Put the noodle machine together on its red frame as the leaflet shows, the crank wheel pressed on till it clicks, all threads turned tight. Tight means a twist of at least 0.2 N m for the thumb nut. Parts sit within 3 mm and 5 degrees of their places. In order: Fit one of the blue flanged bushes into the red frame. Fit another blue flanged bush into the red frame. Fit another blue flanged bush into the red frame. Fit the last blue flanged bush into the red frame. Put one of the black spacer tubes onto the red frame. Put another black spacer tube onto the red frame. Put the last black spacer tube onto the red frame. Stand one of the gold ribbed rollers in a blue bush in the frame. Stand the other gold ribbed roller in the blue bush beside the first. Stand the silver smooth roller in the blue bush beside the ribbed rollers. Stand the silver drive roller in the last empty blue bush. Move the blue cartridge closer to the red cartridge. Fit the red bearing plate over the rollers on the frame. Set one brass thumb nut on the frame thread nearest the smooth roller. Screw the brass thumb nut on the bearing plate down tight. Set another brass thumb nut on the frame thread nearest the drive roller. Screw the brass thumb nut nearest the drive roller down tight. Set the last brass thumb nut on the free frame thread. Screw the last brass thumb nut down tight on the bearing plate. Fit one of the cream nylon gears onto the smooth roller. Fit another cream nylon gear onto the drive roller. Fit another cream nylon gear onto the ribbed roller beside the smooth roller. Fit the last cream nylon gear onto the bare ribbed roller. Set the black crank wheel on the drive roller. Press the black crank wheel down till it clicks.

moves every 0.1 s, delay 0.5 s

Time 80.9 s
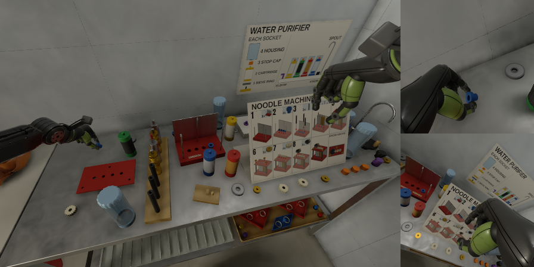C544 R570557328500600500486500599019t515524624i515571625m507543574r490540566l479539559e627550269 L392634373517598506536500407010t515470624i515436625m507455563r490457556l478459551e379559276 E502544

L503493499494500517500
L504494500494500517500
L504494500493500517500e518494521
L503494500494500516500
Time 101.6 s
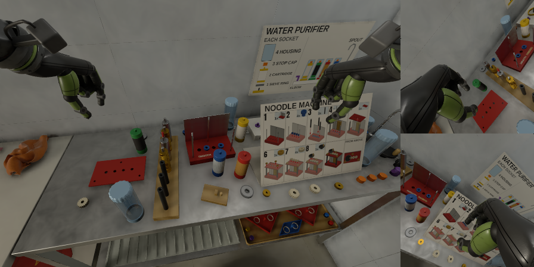C544 R569557328500600500486500599019t515524624i515571625m507543574r490540566l479539559e626550269 L440557332500600500480500402019t515477625i515430625m506457575r490460566l478461559e375530264 E502544

B499505531
L502499500500500501500 B500502515
B501502510
B501503519
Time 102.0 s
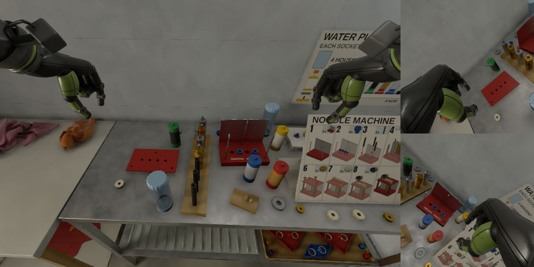C544 R570556328500600500486500599019t515524624i515571625m507543574r490540566l479539559e627550269 L440558332501600500480500402019t515477625i515430625m506457575r490460566l478461559e377531263 E502544

B502506537
B502508552
B503511562
B503512567
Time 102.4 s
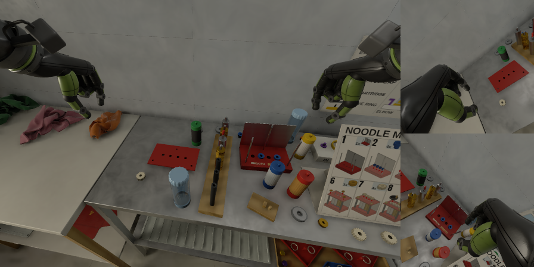C544 R570556328500600500486500599019t515524624i515571625m507543574r490540566l479539559e628550270 L440558332500600500479500402019t515477625i515430625m506457575r490460566l478461559e377531264 E502544

B503511569
B503510566
B503509557
B502508544
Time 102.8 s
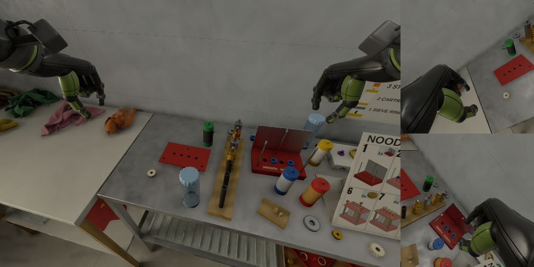C544 R569557328500600500486500599019t515524624i515571625m507543574r490540566l479539559e626550269 L440557332499600500480500402019t515477625i515430625m506457575r490460566l478461559e375530264 E502544

B501505530
B500502513
hold
hold
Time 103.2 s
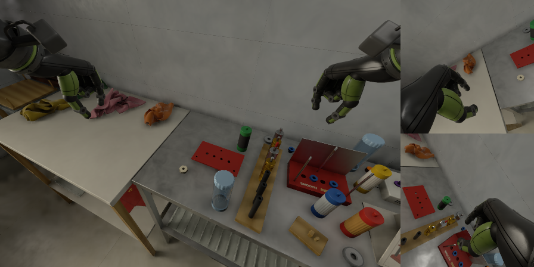C544 R570556328500600500486500599019t515524624i515571625m507543574r490540566l479539559e627550269 L440558332500600500480500402019t515477625i515430625m506457575r490460566l478461559e377530264 E502544

hold
hold
hold
hold
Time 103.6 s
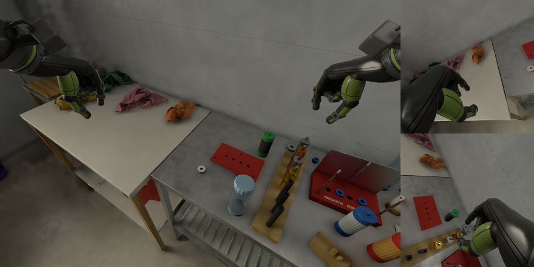C544 R570556328500600500486500599019t515524624i515571625m507543574r490540566l479539559e628550269 L440558332500600500479500402019t515477625i515430625m506457575r490460566l478461559e377530264 E502544

hold
hold
E499500
E485499
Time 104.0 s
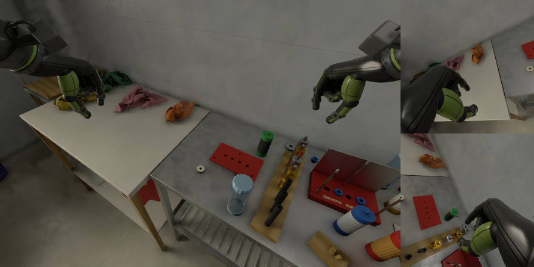C544 R570556328500600500486500599019t515524624i515571625m507543574r490540566l479539559e627550269 L440557332500600500480500402019t515477625i515430625m506457575r490460566l478461559e376530264 E502544

E457496
E422494
E392492
E376490
E376490
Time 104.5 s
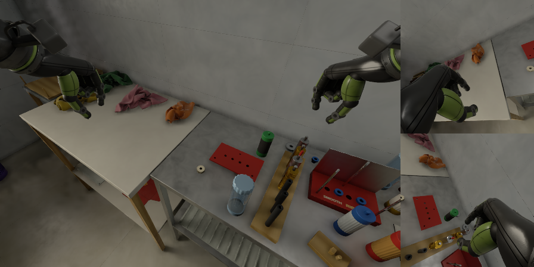C544 R569556328500600500486500599019t515524624i515571625m507543574r490540566l479539559e627550269 L440557332500600500480500402019t515477625i515430625m506457575r490460566l478461559e376530264 E502544

E393491
E424494
hold
hold
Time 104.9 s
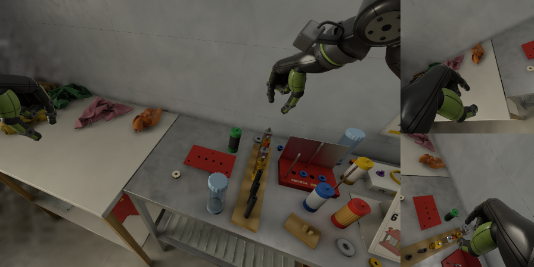C542 R542557342500600500460500592019t515524624i515571625m507543574r490540566l479539559e612550301 L416558312500600500506500400019t515477625i515430625m506457575r490460566l478461559e372531230 E487542

hold
hold
hold
hold
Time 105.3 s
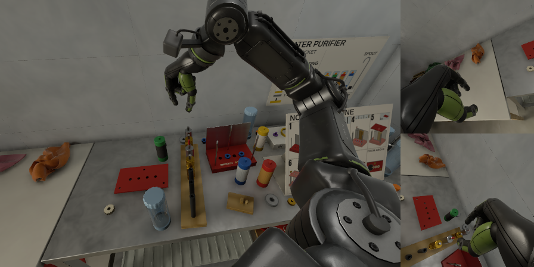C540 R485558347500600500422500563019t515524624i515571625m507543574r490540566l479539559e567551343 L387559263500600500551500414019t515477625i515430625m506457575r490460566l478461559e386532169 E459540

hold
R501482503499499501500t500496500i500503500
R503467509498497501500
R505467524498496501500
R508479539498495501500
R510496548497495502500
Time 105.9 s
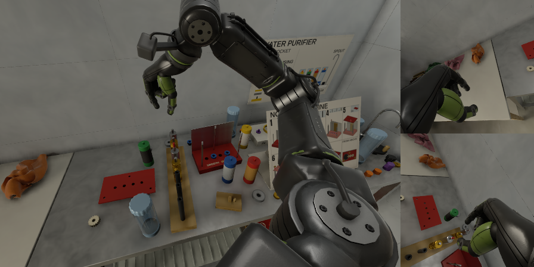C540 R478558346500600500419500558019t515524624i515571625m507543574r490540566l479539559e560551347 L385559256500600500557500418019t515477625i515430625m506457575r490460566l478461559e391532162 E456540

R511510551497496502500
R511516552498496502500
R511517551498496502500
R510517550498495502500
